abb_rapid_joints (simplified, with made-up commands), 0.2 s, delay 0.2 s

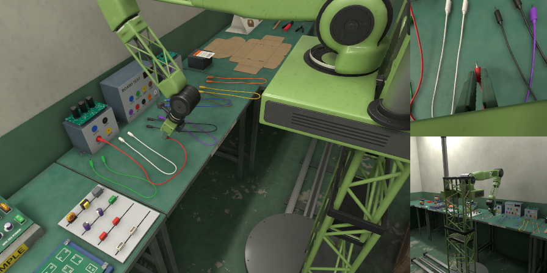R joints -4 80 136 -1 -66 -2, 635 41 40, 50 5 -87, 11 -99 1, 12. Torso joints 979. Base. Camera 38 709 790, 39 -65 -65, -88 -47 -5
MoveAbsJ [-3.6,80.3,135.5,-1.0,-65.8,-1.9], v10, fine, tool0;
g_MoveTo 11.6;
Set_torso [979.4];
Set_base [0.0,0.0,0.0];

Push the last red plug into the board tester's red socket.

MoveAbsJ [-3.6,80.3,135.5,-1.1,-65.8,-1.9], v300, fine, tool0;
g_MoveTo 0.0;
Set_base [0.0,-95.2,-0.1];
